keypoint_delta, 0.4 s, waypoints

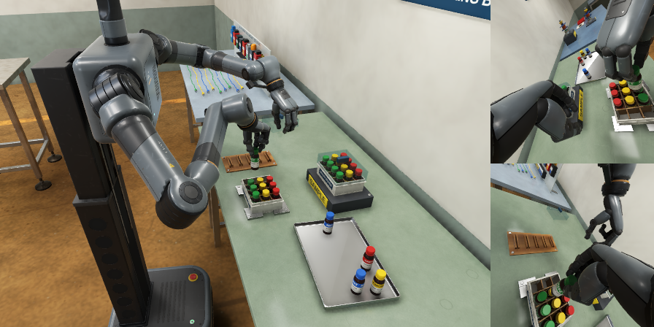R 27 585 962, 1 100 -1, 59 0 81, 16, tips 16 30 123, 25 62 125, 6 62 124, -14 43 56. L 132 564 1082, 0 100 -1, -66 1 75, 21, tips 17 -29 123, 25 -66 124, 6 -65 125, -13 -40 66. Base. Camera 797, 0 56 83, 100 1 0

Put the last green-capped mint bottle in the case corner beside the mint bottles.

R477556531510501512489501490t501515496i499492498m500493498r500499501 L500500500497500504503500497t500500500i500500500m500500500r500500499
